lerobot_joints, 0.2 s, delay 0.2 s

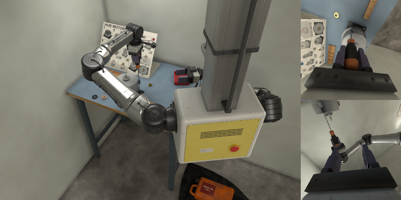R joints 47 28 -56 111 109 -32 -48, 452 60 1008, -2 100 0, -100 -2 0, 56. L joints 110 46 -102 90 104 -92 108, 565 285 1068, 0 0 -100, -91 41 0, 29. Torso joints 273. Base. Camera -666 279 1922, 72 -3 -69, -9 -100 -4
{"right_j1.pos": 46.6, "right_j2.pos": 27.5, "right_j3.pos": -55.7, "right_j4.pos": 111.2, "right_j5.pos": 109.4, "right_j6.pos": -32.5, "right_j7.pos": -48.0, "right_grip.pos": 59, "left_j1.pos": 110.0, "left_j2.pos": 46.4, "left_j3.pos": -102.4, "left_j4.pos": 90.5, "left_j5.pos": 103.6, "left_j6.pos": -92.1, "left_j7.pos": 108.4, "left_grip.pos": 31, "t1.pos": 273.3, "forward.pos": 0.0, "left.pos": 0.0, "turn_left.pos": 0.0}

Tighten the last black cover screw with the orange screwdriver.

{"right_j1.pos": 46.6, "right_j2.pos": 27.5, "right_j3.pos": -55.7, "right_j4.pos": 111.2, "right_j5.pos": 109.4, "right_j6.pos": -32.5, "right_j7.pos": -48.1, "right_grip.pos": 59, "left_j1.pos": 107.5, "left_j2.pos": 46.3, "left_j3.pos": -99.1, "left_j4.pos": 90.2, "left_j5.pos": 102.0, "left_j6.pos": -93.7, "left_j7.pos": 61.0, "left_grip.pos": 25, "t1.pos": 273.7, "forward.pos": 0.2, "left.pos": -0.1, "turn_left.pos": 0.0}
